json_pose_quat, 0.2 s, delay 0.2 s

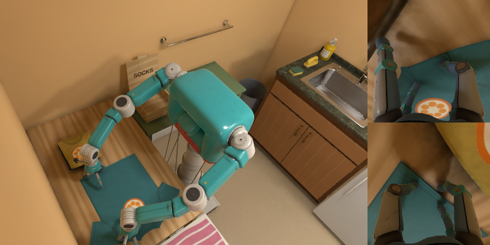R 586 -161 17, -2 1 -100, -100 2 2, 57, tips 0 -35 123, 32 0 123, 0 35 123, -97 0 107. L 587 221 18, 0 1 -100, 100 0 0, 55, tips 0 34 123, 90 0 114, 0 -34 123, -90 0 114. Base. Camera 783 604 1374, -47 -46 -76, -80 59 14
{"right": {"position": [0.586, -0.161, 0.017], "rotation": [0.002, 0.698, -0.716, -0.009], "gripper": 0.057, "thumb": [0.000, -0.035, 0.123], "index": [0.032, 0.000, 0.123], "middle": [0.000, 0.035, 0.123], "ring": [-0.097, 0.000, 0.107]}, "left": {"position": [0.587, 0.221, 0.018], "rotation": [0.003, -0.706, -0.708, -0.002], "gripper": 0.055, "thumb": [0.000, 0.034, 0.123], "index": [0.090, 0.000, 0.114], "middle": [0.000, -0.034, 0.123], "ring": [-0.090, 0.000, 0.114]}, "base": [0.000, 0.000, 0.000]}

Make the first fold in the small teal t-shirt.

{"right": {"position": [0.587, -0.161, 0.011], "rotation": [0.003, 0.700, -0.714, -0.010], "thumb": [0.000, -0.035, 0.124], "index": [0.031, 0.000, 0.123], "middle": [0.000, 0.036, 0.124]}, "left": {"position": [0.586, 0.221, 0.013], "thumb": [0.000, 0.035, 0.122], "index": [0.094, 0.000, 0.110], "middle": [0.000, -0.035, 0.123], "ring": [-0.094, 0.000, 0.110]}}
